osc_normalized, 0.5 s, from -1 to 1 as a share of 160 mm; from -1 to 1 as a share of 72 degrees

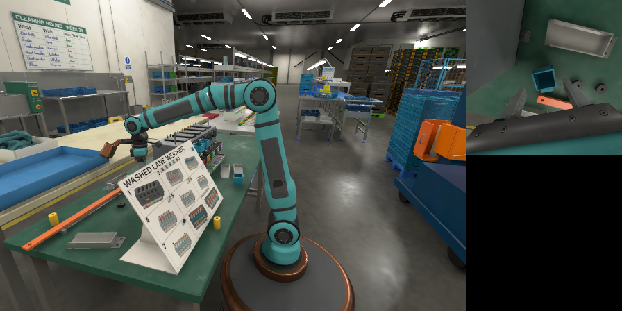R 333 615 90, 0 0 -100, -100 -2 0, 72. Base. Camera -708 437 531, 91 -23 -34, -24 -97 2

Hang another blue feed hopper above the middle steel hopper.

[-0.008, 0.005, -0.253, 0.000, 0.000, 0.000, -0.31, 0.000, 0.000, 0.000]
